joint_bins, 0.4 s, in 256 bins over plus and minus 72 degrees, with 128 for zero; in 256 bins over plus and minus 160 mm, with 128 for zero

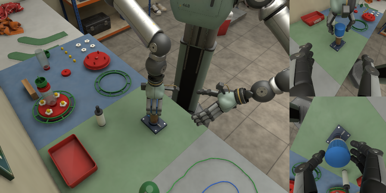R joints 100 8 -111 81 -72 13 142, 557 -15 148, -1 1 -100, 93 36 -1, 67, tips 0 -43 145, 23 41 146, 0 42 146, -23 41 146. L joints 30 55 -24 108 -69 12 137, 521 166 206, 19 -80 -58, -97 -24 1, 126, tips 0 76 145, 23 -74 147, 0 -74 147, -23 -74 147. Torso joints 833. Base. Camera 1077 196 862, -58 -29 -76, -45 89 0

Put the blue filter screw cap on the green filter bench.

128 128 128 128 128 128 128 98 128 136 128 128 119 128 128 119 128 128 119 128 128 128 128 128 128 128 128 255 128 128 128 128 128 128 128 128 128 128 128 128 128 128 128 128
